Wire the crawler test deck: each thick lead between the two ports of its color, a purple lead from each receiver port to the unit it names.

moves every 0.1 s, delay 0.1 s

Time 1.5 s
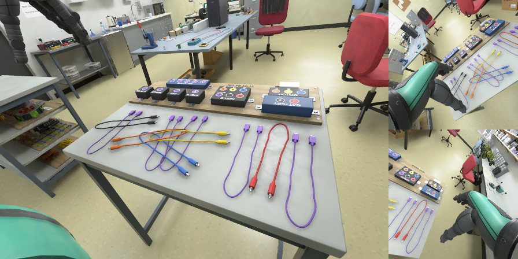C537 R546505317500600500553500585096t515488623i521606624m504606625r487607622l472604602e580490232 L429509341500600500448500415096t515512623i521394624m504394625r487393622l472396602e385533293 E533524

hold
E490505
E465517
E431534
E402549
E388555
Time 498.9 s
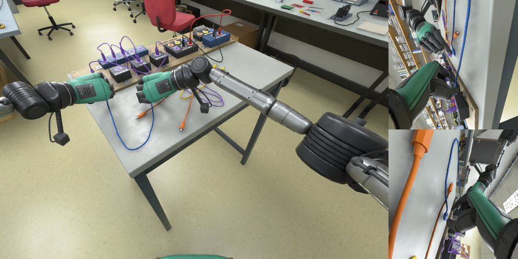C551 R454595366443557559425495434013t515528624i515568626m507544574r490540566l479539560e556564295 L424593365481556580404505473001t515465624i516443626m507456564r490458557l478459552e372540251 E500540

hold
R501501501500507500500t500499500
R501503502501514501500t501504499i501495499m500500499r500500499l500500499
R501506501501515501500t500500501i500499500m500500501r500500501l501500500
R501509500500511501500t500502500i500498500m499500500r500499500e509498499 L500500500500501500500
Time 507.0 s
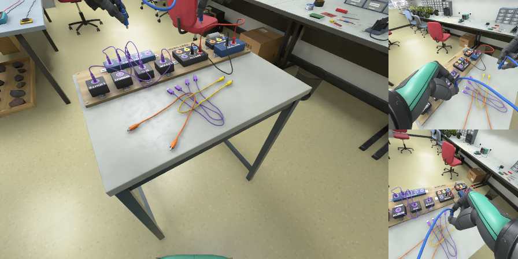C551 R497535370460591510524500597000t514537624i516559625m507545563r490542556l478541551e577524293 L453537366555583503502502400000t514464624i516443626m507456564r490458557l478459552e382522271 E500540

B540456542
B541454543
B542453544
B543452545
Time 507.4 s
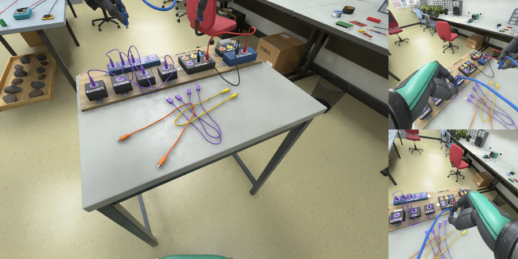C551 R497535370460591509524500597000t514537624i516559625m507545563r490542556l478541551e576524293 L453537366555583503502502400000t514464624i516443626m507456564r490458557l478459552e382522271 E500540

B544451546
B544451547
B544452546
B543453545
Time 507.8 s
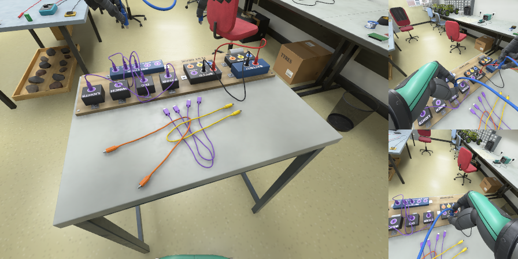C551 R497535370460591509524500597000t514537624i516559625m507545563r490542556l478541551e576524292 L453537366555583503502502400000t514464624i516443626m507456564r490458557l478459552e382522271 E500540

B542453544
B541455543
B539456541
B537459539
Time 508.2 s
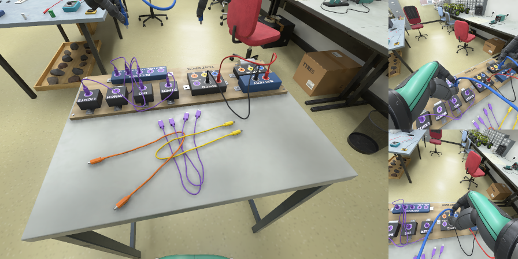C551 R497535370459591509524500597000t514537624i516559625m507545563r490542556l478541551e576524293 L453537366555583503502502400000t514464624i516443626m507456564r490458557l478459552e382522271 E500540

Rt502507498 B535461537
B532464534
B529467530
B526471527
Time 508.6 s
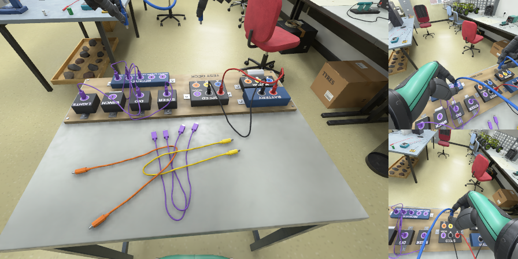C551 R497536370460591509524501597000t514537624i516559625m507545563r490542556l478541551e577524293 L453537366555583503502501400000t514464624i516443626m507456564r490458557l478459552e382522271 E500540

B523474524
B519478521
B515482517
B511487512
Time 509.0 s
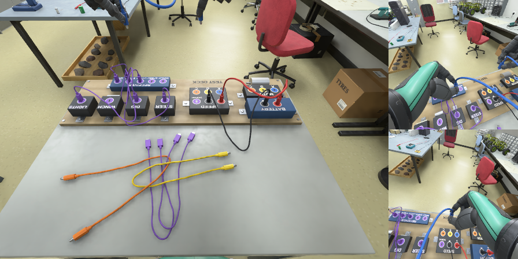C551 R497536370459591509524501597000t514537624i516559625m507545563r490542556l478541551e577524294 L453537366555583503502501400000t514464624i516443626m507456564r490458557l478459552e383522271 E500540

B507491508
B504495504
hold
hold
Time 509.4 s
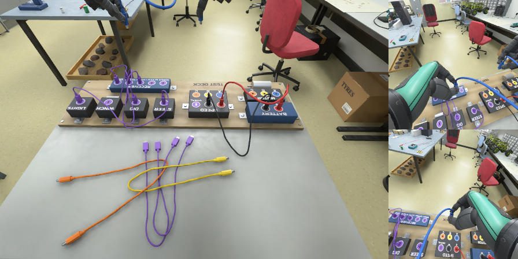C551 R497535370459591509524500597000t514537624i516559625m507545563r490542556l478541551e577524296 L453537366555583503502502400000t514464624i516443626m507456564r490458557l478459552e383522271 E500540

hold
R507503499 L507503499
R515507498 L515506499
R525512498 L525511499
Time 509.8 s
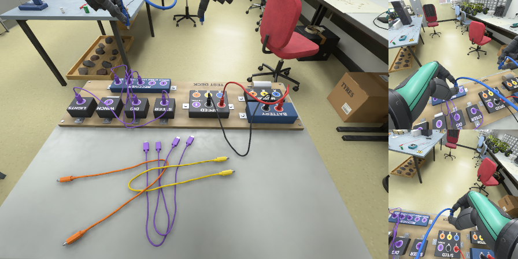C551 R499536370460591509524500597000t514537624i516559625m507545563r490542556l478541551e578525296 L455538366556583503502502400000t514464624i516443626m507456564r490458557l478459552e384522271 E500540

R533514497501500501500 L532514499
R543519496 L540519498500500501500
R550523494501500502500 L548523497499500501500e517497517
R556527494501500502500 L554525497499500501500
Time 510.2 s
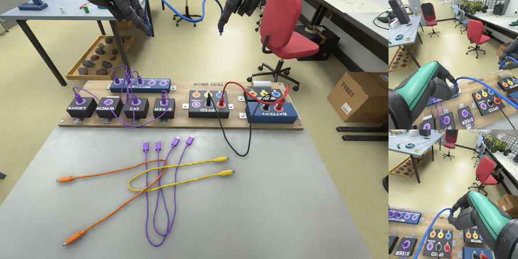C551 R513543369459590510524500597000t514537624i516559625m507545563r490542556l478541551e589530291 L468544366555584502502501400000t514464624i516443626m507456564r490458557l478459552e387522275 E500540

R559528494502500502500 L558526497499500501500
R560530493502500502500e540514461 L560529497
R560529493502500503500e537510458 L559529497499500501500e535502525
R559530494502500503500i501495499e531508458 L557530497e537502524
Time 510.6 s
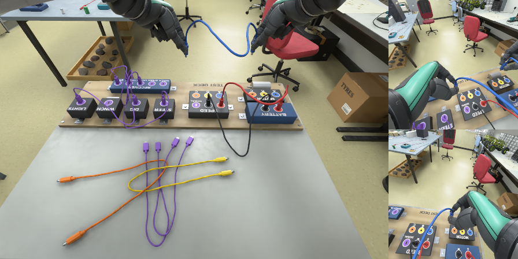C551 R536554367456589513524498597000t514537624i516559625m507545563r490542556l478541551e606537277 L491556365554584500502499400000t514464624i516443626m507456564r490458557l478459552e398522285 E500540

R556531494502500502500 L555529497500500501500t503489497e538504521
R547536495501500501500t502508497i501493498 L545535497t503487496i502512496m500500499r500499499e534510518
R535539496t502510497i501490497 L533537498500499501500t502485495i502514495
R521537498500500501500t502511496i501488496m500500499r500501500 L518537500t502484494i502516494l500499499
